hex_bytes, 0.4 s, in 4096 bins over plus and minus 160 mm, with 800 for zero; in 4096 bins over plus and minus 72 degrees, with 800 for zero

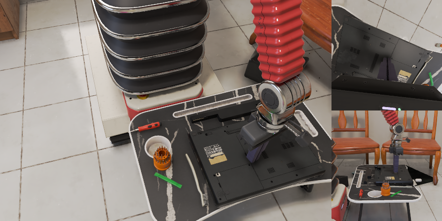R 238 713 383, 0 100 0, -86 0 -51, 3. Camera 1023, -1 79 61, 100 1 0

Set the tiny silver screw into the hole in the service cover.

80D807825800800800FFF
